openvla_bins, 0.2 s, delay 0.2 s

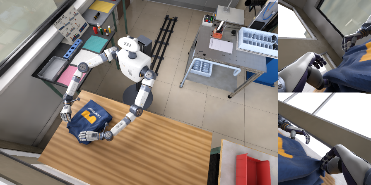R -620 252 1256, 14 98 14, 10 13 -99, 0, tips 15 39 125, 22 52 126, 4 50 125, -13 47 122, -27 49 110. L -468 365 1199, -80 29 52, 59 38 71, 49, tips 15 -16 124, 21 -78 125, 4 -80 125, -13 -77 121, -27 -79 110. Base. Camera 1333, -1 -48 -88

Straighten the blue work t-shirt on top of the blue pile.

128 128 128 128 128 128 0 128 128 128 128 128 128 128 128 128 128 128 128 128 128 128 130 128 128 128 128 128 98 128 127 128 128 129 128 128 130 128 128 130 128 128 130 128 128 128 128
